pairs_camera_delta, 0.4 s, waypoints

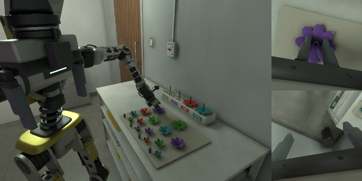R -146 25 282, 5 91 41, 38 -40 83, 110. L 163 127 1041, 53 64 55, 43 36 -83, 25. Base. Camera 583, -5 -91 -41

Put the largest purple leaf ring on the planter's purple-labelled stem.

R: position x=+0 y=+0 z=+0 | L: position x=+0 y=+1 z=+0 grip=-16 | base forward=+0 left=+0 turn_left=+0.0
